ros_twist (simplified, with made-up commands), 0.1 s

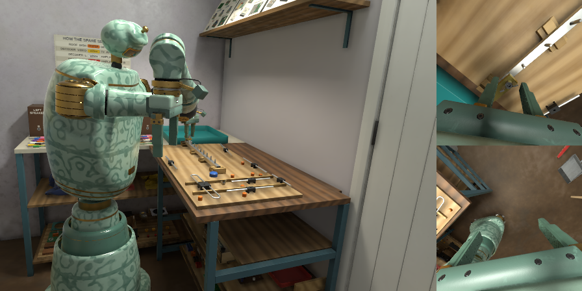R 411 -390 271, 0 0 -100, 0 -100 0, 110. L 248 613 94, 0 0 -100, -45 -89 0, 42. Base. Camera 614 -1061 440, -11 97 -23, 99 13 6

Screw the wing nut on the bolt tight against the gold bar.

right_twist: {linear: {x: 0.000, y: 0.000, z: 0.000}, angular: {x: 0.00, y: 0.00, z: 0.00}}
right_gripper: {position: 0.110}
left_twist: {linear: {x: 0.000, y: 0.001, z: -0.004}, angular: {x: 0.01, y: -0.01, z: 2.25}}
left_gripper: {position: 0.042}
cmd_vel: {linear: {x: 0.000, y: 0.000}, angular: {z: 0.00}}
